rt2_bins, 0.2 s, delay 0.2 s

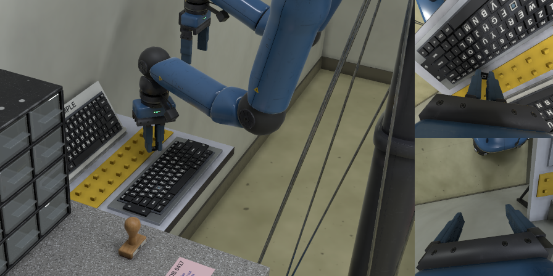R 511 -260 146, 0 0 -100, 0 100 0, 94. L 452 86 46, 1 0 -100, 71 71 0, 16. Base. Camera -233 1360 952, 33 -79 -52, -91 -42 5

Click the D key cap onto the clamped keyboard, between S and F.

0 128 128 128 128 128 128 0 109 157 126 127 128 81 217 128 128 128
